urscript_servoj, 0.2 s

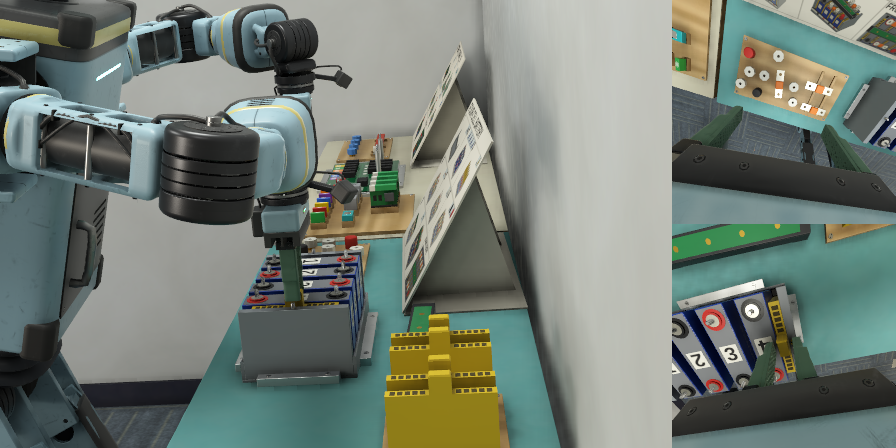R joints 96 38 -93 122 79 -87 -89, 364 -129 126, 0 0 -100, -11 -99 0, 24. L joints 112 71 -96 124 -88 89 -128, 375 333 205, 0 1 -100, 0 -100 -1, 110. Torso joints 485. Base. Camera 440 -1474 572, -1 97 -26, 100 -1 -9
servoj([1.6672, 0.6589, -1.6168, 2.1347, 1.3772, -1.5169, -1.5516]) # right
rq_move(199) # right
servoj([1.9546, 1.2449, -1.6828, 2.1650, -1.5417, 1.5544, -2.2260]) # left
rq_move(0) # left
set_torso([0.485])
set_base([0.000, 0.000, 0.0000])

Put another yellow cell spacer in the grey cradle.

servoj([1.7069, 0.7069, -1.5794, 2.1435, 1.4371, -1.5457, -1.5971]) # right
servoj([1.9548, 1.2443, -1.6828, 2.1656, -1.5417, 1.5546, -2.2247]) # left
